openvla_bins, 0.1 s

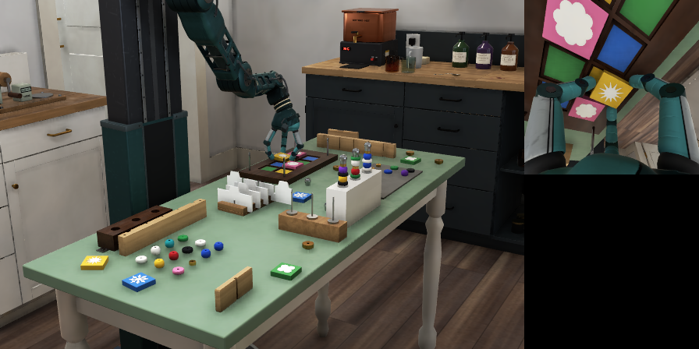R 69 -66 2233, -8 93 36, -83 -26 50, 59, tips 0 -36 151, 34 19 152, -33 19 152. Base. Camera 644, -2 -95 -30

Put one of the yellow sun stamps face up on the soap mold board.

128 128 128 128 128 128 101 128 128 128 128 128 128 128 128 128 128 128 128
